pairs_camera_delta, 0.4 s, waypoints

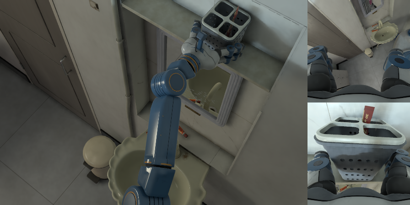R 175 -178 1097, 63 -61 48, 77 57 -30, 115, tips 0 -72 116, 15 70 117, -15 70 117. L -652 257 985, 53 -38 76, 57 82 1, 115, tips 0 72 116, 15 -71 117, -15 -71 117. Camera 1851, -2 -44 -90

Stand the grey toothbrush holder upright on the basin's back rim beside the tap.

R: position x=-1 y=+1 z=-2 rotation rx=+0.1 ry=+0.2 rz=-0.1 thumb thumb_x=+0 thumb_y=+0 thumb_z=+0 | L: position x=-1 y=+1 z=+0
